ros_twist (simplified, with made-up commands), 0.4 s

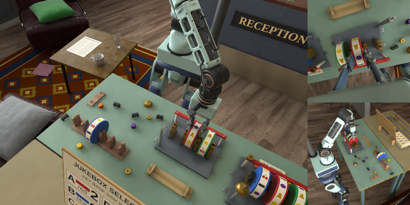R 428 246 146, 3 0 -100, -8 -100 -1, 34. Base. Camera 941 279 855, -59 -27 -76, -46 88 5

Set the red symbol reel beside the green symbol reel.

twist: {linear: {x: -0.001, y: 0.000, z: -0.026}, angular: {x: -0.02, y: -0.01, z: 0.00}}
gripper: {position: 0.000}
cmd_vel: {linear: {x: 0.000, y: 0.000}, angular: {z: 0.000}}
